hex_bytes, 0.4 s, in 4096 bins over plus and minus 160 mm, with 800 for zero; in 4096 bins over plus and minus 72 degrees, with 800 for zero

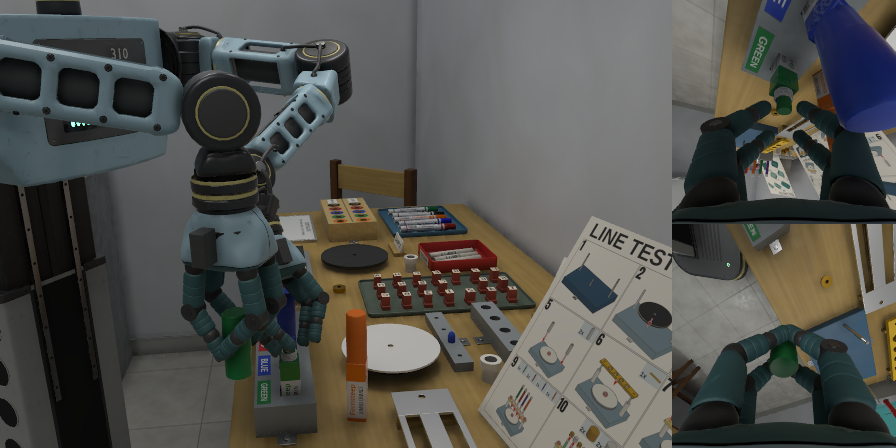R -104 273 529, 0 100 0, 94 0 -35, 0, tips 19 0 127, 19 6 132, -19 0 127, -19 -6 133. L -62 360 691, 30 86 -41, 81 0 59, 25, tips 19 21 131, 19 -21 131, -19 -18 130, -19 18 131. Base. Camera 487, -1 29 96, 100 2 0

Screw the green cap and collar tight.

9227CC800802804761FFF80080080080080080080080080080080080068089A55E800800800B7E80084E8008007BA8008007B38048008537FD800800800
